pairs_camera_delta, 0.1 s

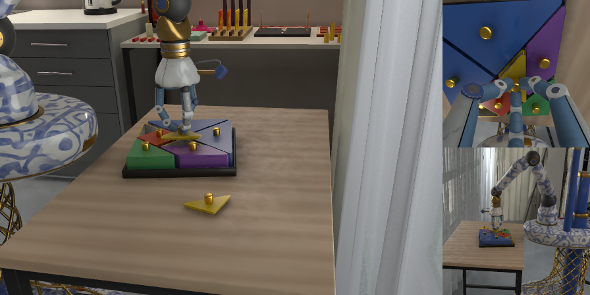R -87 -48 934, 3 92 40, -56 34 -76, 9, tips 0 -13 146, 11 6 146, -11 6 146. Base. Camera 409, -3 -92 -40

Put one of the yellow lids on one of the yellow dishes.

position x=+0 y=+14 z=+5 rotation rx=+0.5 ry=+0.2 rz=+0.2 grip=-9 thumb thumb_x=+0 thumb_y=+12 thumb_z=-6 index index_x=-14 index_y=-9 index_z=-9 middle middle_x=+15 middle_y=-10 middle_z=-10
